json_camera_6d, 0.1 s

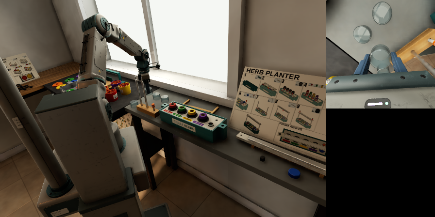R -95 -120 1280, 14 85 50, 13 49 -86, 51. Base. Camera 624, -14 -86 -50
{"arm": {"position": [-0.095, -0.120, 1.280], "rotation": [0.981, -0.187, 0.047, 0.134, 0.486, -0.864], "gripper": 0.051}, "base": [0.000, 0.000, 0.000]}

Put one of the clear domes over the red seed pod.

{"arm": {"position": [-0.053, -0.121, 1.246], "rotation": [0.981, -0.187, 0.046, 0.133, 0.484, -0.865], "gripper": 0.042}, "base": [0.000, 0.000, 0.000]}
